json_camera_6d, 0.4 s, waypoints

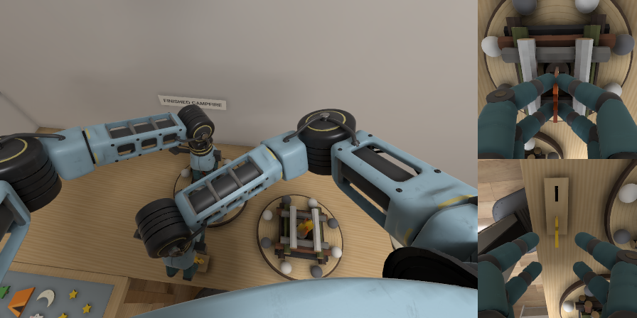R -115 225 519, 0 55 84, 19 -82 54, 36, tips 19 -26 131, 19 26 131, -19 26 131, -19 -26 131. L -94 47 672, 2 57 82, 15 -81 56, 0, tips 19 6 130, 19 -9 131, -19 -9 131, -19 6 131. Base. Camera 1463, 0 -55 -84
{"right": {"position": [-0.115, 0.225, 0.519], "rotation": [-0.982, -0.158, 0.101, 0.188, -0.823, 0.536], "gripper": 0.036, "thumb": [0.019, -0.026, 0.131], "index": [0.019, 0.026, 0.131], "middle": [-0.019, 0.026, 0.131], "ring": [-0.019, -0.026, 0.131]}, "left": {"position": [-0.094, 0.047, 0.672], "rotation": [-0.989, -0.114, 0.099, 0.150, -0.814, 0.561], "gripper": 0.000, "thumb": [0.019, 0.006, 0.130], "index": [0.019, -0.009, 0.131], "middle": [-0.019, -0.009, 0.131], "ring": [-0.019, 0.006, 0.131]}, "base": [0.000, 0.000, 0.000]}

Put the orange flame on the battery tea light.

{"right": {"position": [-0.116, 0.225, 0.519], "rotation": [-0.982, -0.158, 0.101, 0.188, -0.823, 0.537], "gripper": 0.036, "thumb": [0.019, -0.027, 0.131], "index": [0.019, 0.026, 0.131], "middle": [-0.019, 0.026, 0.131], "ring": [-0.019, -0.026, 0.131]}, "left": {"position": [-0.094, 0.053, 0.681], "rotation": [-0.989, -0.114, 0.099, 0.150, -0.814, 0.561], "gripper": 0.000, "thumb": [0.019, -0.004, 0.126], "index": [0.020, 0.008, 0.122], "middle": [-0.018, 0.010, 0.121], "ring": [-0.018, -0.012, 0.121]}, "base": [0.000, 0.000, 0.000]}
